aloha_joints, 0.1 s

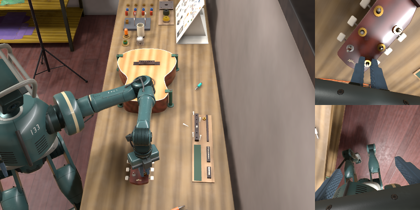R joints 155 34 -111 98 -36 102 -120, 324 -140 1132, 0 0 -100, 0 -100 0, 110. L joints -46 106 57 109 -76 95 -152, 396 380 907, 0 0 -100, 7 100 0, 13. Torso joints 246. Base. Camera 1218 15 2132, -64 34 -69, 48 88 -2
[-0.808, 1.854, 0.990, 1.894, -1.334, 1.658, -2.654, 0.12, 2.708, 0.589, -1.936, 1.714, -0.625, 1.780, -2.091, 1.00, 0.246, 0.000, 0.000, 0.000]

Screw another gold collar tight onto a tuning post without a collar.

[-0.790, 1.861, 0.962, 1.891, -1.335, 1.649, -2.383, 0.22, 2.709, 0.589, -1.936, 1.715, -0.625, 1.780, -2.091, 1.00, 0.246, 0.000, 0.000, 0.000]
